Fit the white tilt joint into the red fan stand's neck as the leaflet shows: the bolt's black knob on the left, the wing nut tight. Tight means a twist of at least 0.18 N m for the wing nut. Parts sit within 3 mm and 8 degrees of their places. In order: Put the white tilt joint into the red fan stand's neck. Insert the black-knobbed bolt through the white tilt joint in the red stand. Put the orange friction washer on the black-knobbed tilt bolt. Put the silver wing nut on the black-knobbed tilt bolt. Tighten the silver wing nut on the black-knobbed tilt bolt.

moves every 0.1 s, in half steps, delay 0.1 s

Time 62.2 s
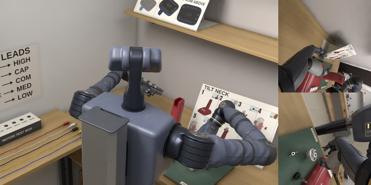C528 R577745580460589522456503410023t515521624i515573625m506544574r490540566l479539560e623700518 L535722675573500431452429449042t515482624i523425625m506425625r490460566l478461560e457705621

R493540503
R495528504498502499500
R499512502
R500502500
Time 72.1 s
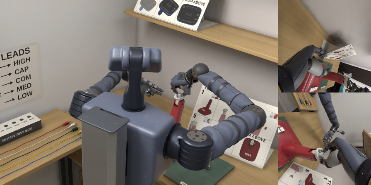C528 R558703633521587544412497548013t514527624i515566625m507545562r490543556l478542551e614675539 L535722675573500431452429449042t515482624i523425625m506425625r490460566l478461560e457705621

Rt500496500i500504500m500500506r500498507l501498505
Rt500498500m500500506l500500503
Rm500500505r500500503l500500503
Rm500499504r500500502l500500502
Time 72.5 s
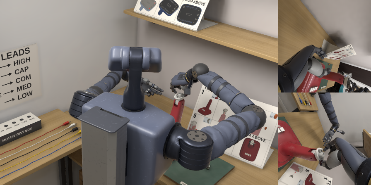C528 R558703633521587544412497548022t515522624i515572625m507544570r490541563l478540556e614675539 L535722675573500431452429449042t515482624i523425625m506425625r490460566l478461560e457705621

Rm500500502r500500502
Rl500500501
Rr500500502l500500501
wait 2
R501480491l501499501
R503460481
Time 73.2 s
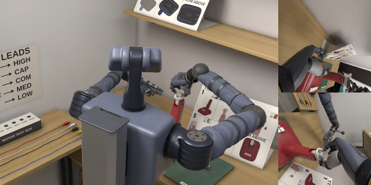C528 R558703633521587544412497548022t515521624i515572625m507544574r490541566l478540559e614675539 L535722675573500431452429449042t515482624i523425625m506425625r490460566l478461560e457705621

R509460468497502501500
R515472455494504506500e524480470
R522494445490506512500 Le500498500
R526514443485510516500t500497500i500503500e531512456
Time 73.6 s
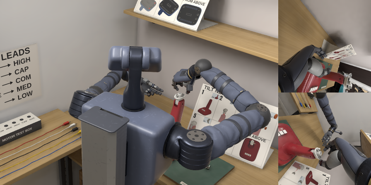C528 R559696627520589542413496549022t515521624i515572625m507544574r490541567l479539559e618671535 L535721675573500431451429449042t515482624i523425625m506425625r490460566l478461560e457704621

R529534445478512522500e530520455
R531540449476512525500
R532550447476514525500
R533550450476514525500
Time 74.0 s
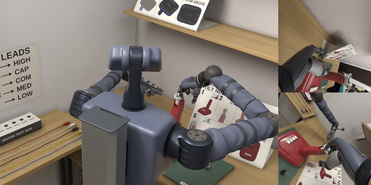C528 R565702614509596528419491557026t515519624i515575625m507544574r490541567l479539559e624676525 L535722675573500431452429449042t515482624i523425625m506425625r490460566l478461560e457705621

R533552450474514526500
R534554455474514526500
R535556465475514527500
R536558478475514527500
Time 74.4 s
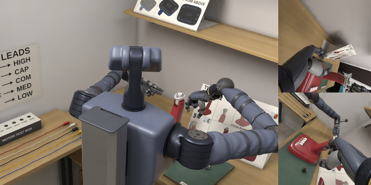C528 R572713603492599509428488568026t515518624i515575625m507544574r490541567l479539559e629683514 L535722675573500431452429449042t515482624i523425625m506425625r490460566l478461560e457705621

R538560494475514527500
R541564508476514525500
R540566519476514525500
R540568526475514524500
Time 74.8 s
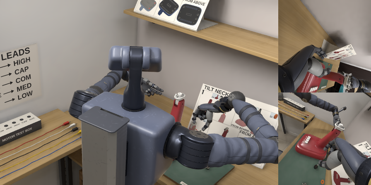C528 R580727600472596493438488578026t515518624i515575625m507544574r490541567l479539559e629691510 L535722675573500431452429449042t515482624i523425625m506425625r490460566l478461560e457705621

R543568529475514524500
R543570529476514525500
R542570527476516525500
R538568525477514523500
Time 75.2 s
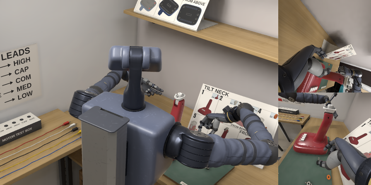C528 R588741606453586479449492585026t515518624i515575625m507544574r490541567l479539559e624699518 L535722675573500431452429449042t515482624i523425625m506425625r490460566l478461560e457705621

R528562519480512520500
R516558513485510516500
R501552506491508511500
R489546498494504506500
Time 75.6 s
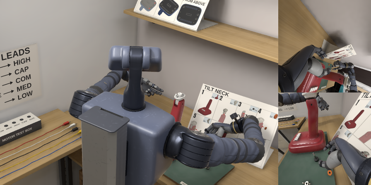C528 R594755610437573472457498590026t515518624i515575625m507544574r490541567l479539559e615705529 L535722675573500431452429449042t515482624i523425625m506425625r490460566l478461560e457705621

R479538491496502502500
R474532488
R482520491
hold
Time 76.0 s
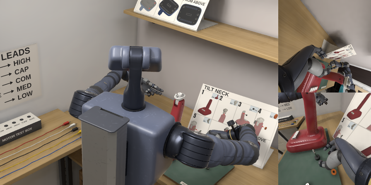C528 R590763608435570471459500591026t515518624i515575625m507544574r490541567l479539559e612710529 L535722675573500431452429449042t515482624i523425625m506425625r490460566l478461560e457705621

hold
R500500500
hold
hold
R490510493
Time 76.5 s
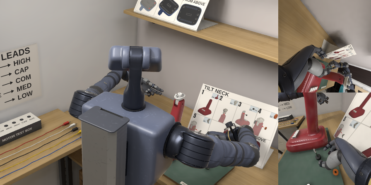C528 R589764608435570471459500591026t515518624i515575625m507544574r490541567l479539559e612710528 L535722675573500431452429449042t515482624i523425625m506425625r490460566l478461560e457705621

R481522490
R476526489
R478522490
R482518491
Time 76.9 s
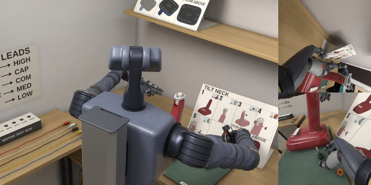C528 R585769606435570471459500591026t515518624i515575625m507544574r490541567l479539559e612713526 L535722675573500431452429449042t515482624i523425625m506425625r490460566l478461560e457705621

R486514493
R491510496
hold
hold
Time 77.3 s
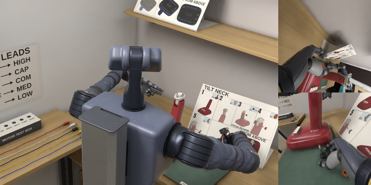C528 R582771605435570471459500591027t515518624i515575625m507544574r490541567l479539559e612714524 L535722675573500431452429449042t515482624i523425625m506425625r490460566l478461560e457705621

Rt500506500i500495500
hold
R500500500i500495500
Rt499505500i500494500
R500492500t499504500
